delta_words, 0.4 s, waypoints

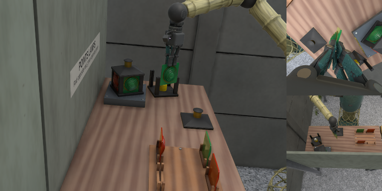R 168 433 1358, -1 100 -1, -57 0 82, 4. Base. Camera 1572, 3 41 91, 100 -8 0

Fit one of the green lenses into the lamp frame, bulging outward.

R right 15 up 3 away 152 cw 15 close 4 B500500500
